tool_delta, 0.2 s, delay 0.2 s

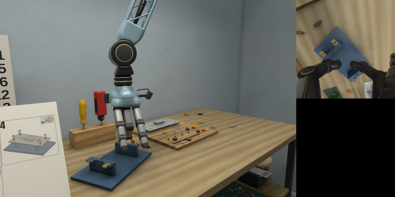R -83 249 696, 0 100 -3, 32 -3 -95, 22, tips 0 -23 158, 30 125 157, 0 22 160, -30 124 157. Camera 349, 0 17 99, 100 2 0

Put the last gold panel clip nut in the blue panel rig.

R564442497498498573501t500500500i500500500m500500500r500500500
